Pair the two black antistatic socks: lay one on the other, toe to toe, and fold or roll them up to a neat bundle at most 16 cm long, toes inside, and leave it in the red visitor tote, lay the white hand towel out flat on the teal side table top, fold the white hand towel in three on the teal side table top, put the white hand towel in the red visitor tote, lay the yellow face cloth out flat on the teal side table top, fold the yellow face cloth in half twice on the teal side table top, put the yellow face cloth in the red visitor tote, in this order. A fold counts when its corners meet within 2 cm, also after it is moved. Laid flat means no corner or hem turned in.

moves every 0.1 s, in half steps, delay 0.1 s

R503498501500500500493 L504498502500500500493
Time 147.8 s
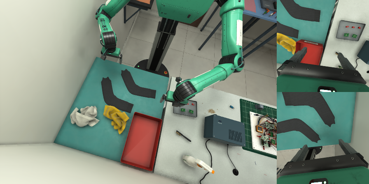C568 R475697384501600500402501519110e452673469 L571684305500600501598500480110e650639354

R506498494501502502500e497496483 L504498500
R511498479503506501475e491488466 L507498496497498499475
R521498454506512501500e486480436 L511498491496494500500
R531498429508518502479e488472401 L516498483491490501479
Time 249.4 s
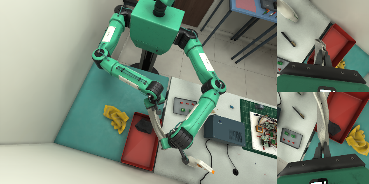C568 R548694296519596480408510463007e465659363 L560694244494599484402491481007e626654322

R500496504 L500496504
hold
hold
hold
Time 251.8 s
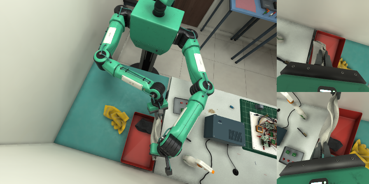C568 R555696279520581445404506473007e468663363 L543696230486595473403492522007e607655320

R513586483499518498500e528540496 L494584487490508504500
R504598495509518499500e535544495 L502602496493502504500
R487590501513518499500e517542501 L498600504496498505500
R470576509513518499500 L481586507496496505500
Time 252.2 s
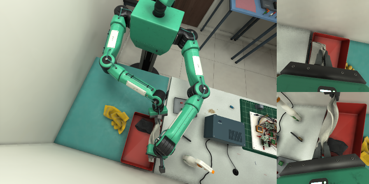C568 R557716277514583446401508486007e473672362 L542717228482593469404490525007e610666319

R447560514513518499500 L462578512
R434546515512516497500 L452568511497498502500
R436540514512514497500 L451560509495498503500
R443542514511514498500 L457556510495498503500
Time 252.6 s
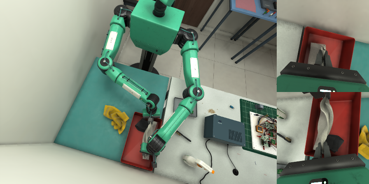C568 R546727279510587452401510498007e469677364 L534731229481592467403489523007e605672320

R455542511509512499500 L464548511498498504500
R461542510508510497500e484522508 L468544508498498504500
R465542508508510497500e486520508 L468540508
R468540508508510497500e493518504 L470536509497500502500
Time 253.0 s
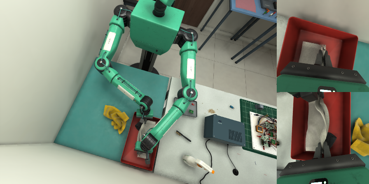C568 R536736281508590458401511507007e463682366 L527743230480591464403487521007e599679321

R476528508506508499500 L479524508
R484516505504506500500 L488516507
R493506504 L493504504
L498500504
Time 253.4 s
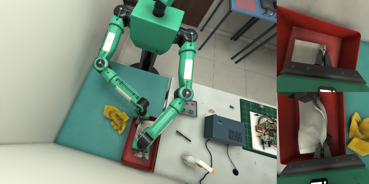C568 R532742281506592461401512512007e461685367 L523748231479591464403487522007e595682322

hold
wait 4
L500494504
hold
hold
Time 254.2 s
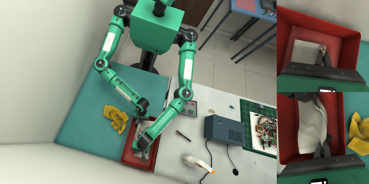C568 R532742281506592461401512512007e461685367 L523748231479591463403487522007e594682322

hold
R499496503500500500538 L499494503500500500538
R499494503 L499492503
R499492503 L499490503
R499492503 L500492504
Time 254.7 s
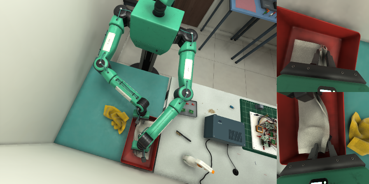C568 R532742281506592461401512512045e461685367 L522747231479591464403487522043e594682322

hold
L500496504
hold
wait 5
R493496504 L492496505
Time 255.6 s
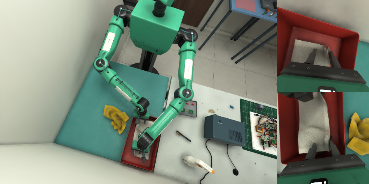C568 R532741281506592461401512512045e461684367 L523747231479591464403487522045e595681322

R485494507 L485492507500498500500
R478478507 L480472510
R478460507497500499500 L480448510
R487436506 L489418509500498500500
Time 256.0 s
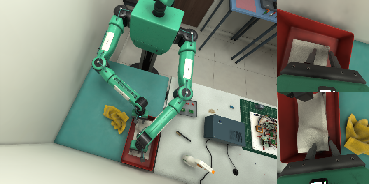C568 R529737282506592461401512512045e457683368 L519742232480591464403487521045e593679321

R492422503 L500398507501494502497
R490428492498496501500 L515406512504486502500
R482446483498492501497e496472498 L525432517507474500497
R472464475496490500500e493480500 L532460525511462498500
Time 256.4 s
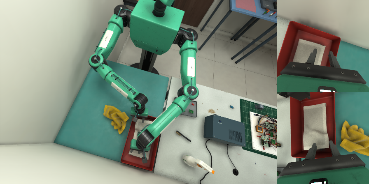C568 R526723280507591460401512509042e455676367 L522723234483592464401486509039e598669320

R467474469494490501500e494484499 L537476529512454500496
R466482467494488501500 L541482531510450501500
R467482466494488501497 L542482530509448499496
R466478467492488503500 L541480531508448497500
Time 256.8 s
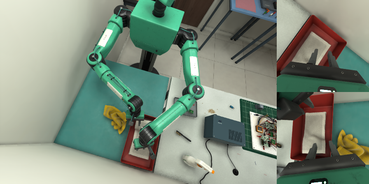C568 R520719274509590457401511501039e453674367 L529719239494594466404486477031e602667319

R465480470492488503500 L541482531505448497497
R467482469494488501500 L540482530503450498500
R469484470494490501500 L537484529501454497500
R477486479494492501500 L528488523501464497500
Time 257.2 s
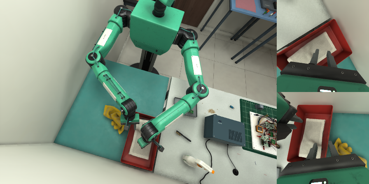C568 R512715265512588454401509491039e452672368 L539716245509595470421489440028e608663319

R485490488497496502497 L517490516501478497500
R491494496498498501500 L508494509501488497500
L503496505500496500500
hold
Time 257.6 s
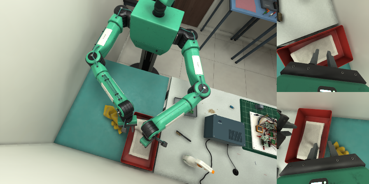C568 R510714263513587452401508488036e452672368 L541715247514595471428490431028e609662319

R499498503 L499498503
hold
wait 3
B499501499
B494506490
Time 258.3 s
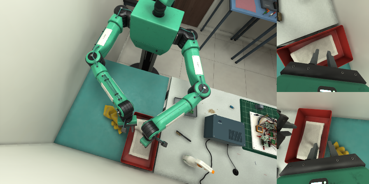C568 R510714263513587452401508488036e452672368 L541715247513595471428490431028e609662319

B485515474
B475525456
B468532444
B465535439
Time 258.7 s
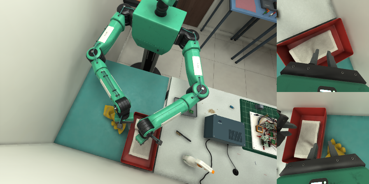C568 R501714273508587451400508498036e454672386 L531715253511595470422490439028e605662319

B466534441
B471529449
B480520464
B490510482
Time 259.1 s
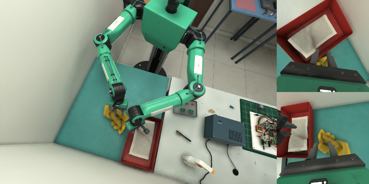C568 R491714290501587451401508513036e460672405 L518714267506595469413489451028e600662320

B494507488
B490514477
B482526459
B476536446
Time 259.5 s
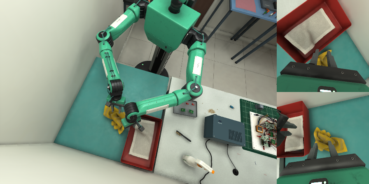C568 R486715295498587451402509519036e463672413 L510716271505595469411490456028e598662320

B473541440
B473541440
B476536446
B482527459
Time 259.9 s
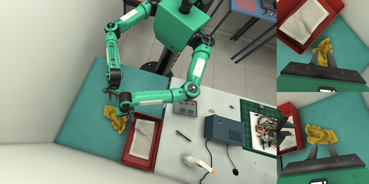C568 R479713314489587452407508535036e475672434 L499714285499595468404489472028e592662318

B490515476
hold
hold
hold
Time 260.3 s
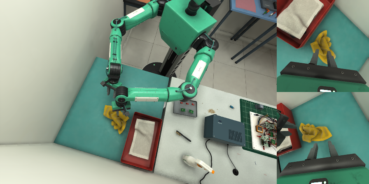C568 R476714322485587453410508543036e482672442 L494715292496595469403490480028e589662318

hold
hold
hold
hold
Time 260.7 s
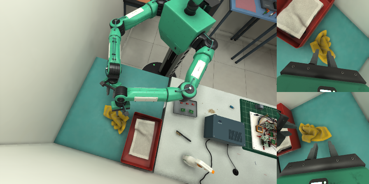C568 R476714322486587453410508543036e481672442 L493715292496595469403490480028e589662317

hold
hold
hold
R498506501500498500500 L507506503498494501500
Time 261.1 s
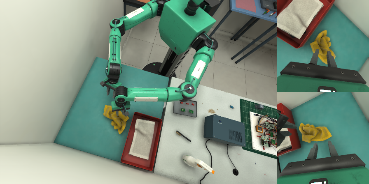C568 R475714322486587453410508543036e481672442 L493715292496595469403490480028e589662317

R492516498498496501500 L514520503498486501500
R481534493498492504500 L521540503496476500500
R472550489499488506500 L526552505494466501500
R467566485499484506500 L531558504492462503500
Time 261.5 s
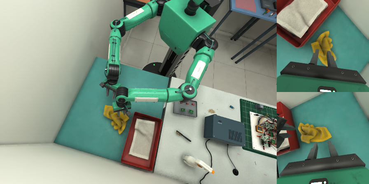C568 R473718321486586452408507540036e482675441 L496720292499594467405489471028e590665317

R466574479497482507500 L533560503492460503500
R466570476495486508500 L534560505494462501500
R470560474494492509500 L529556505493464500500
R478542480494496509500 L522542505493472500500
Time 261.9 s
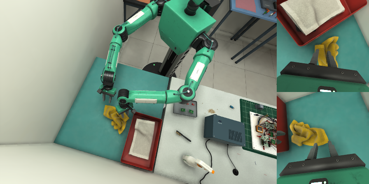C568 R465735315488585449404503528036e489684436 L503734292509592463419485443028e592673317

R487524487495498508500 L515528505496482500500
R495508496 L509510504
L504500502500498500500
hold
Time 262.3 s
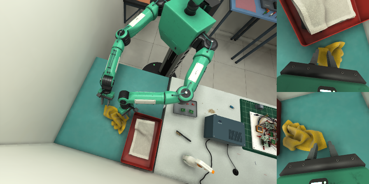C568 R462741312485583446404500526036e492686433 L506740293513591461427483434028e592675317

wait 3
L500498504
hold
L499498503
hold
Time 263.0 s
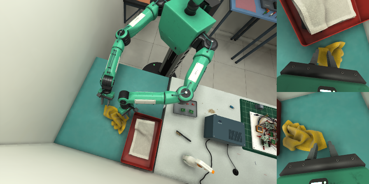C568 R462740312485583446404500526036e492686433 L506740293513591461427483434028e591675317

hold
hold
R501510502 L501510502
R502524499 L503524501
R502544496497500499500 L505544497499498498500
